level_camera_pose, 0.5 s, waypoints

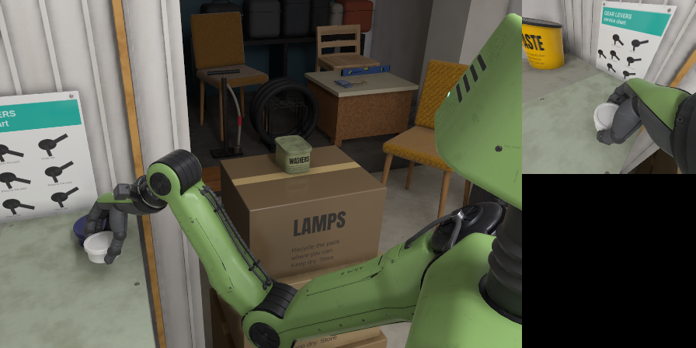R -286 475 660, -37 91 -19, -65 -10 75, 52, tips 16 14 124, 22 82 126, 4 79 125, -13 74 122. Camera 1483, 0 45 89, 100 0 0
R429619415463591481435490575052t500500500i500500500m500500500r500500500

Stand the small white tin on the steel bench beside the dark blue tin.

R427624413463591480433489573037t502524496i499480497m500491498
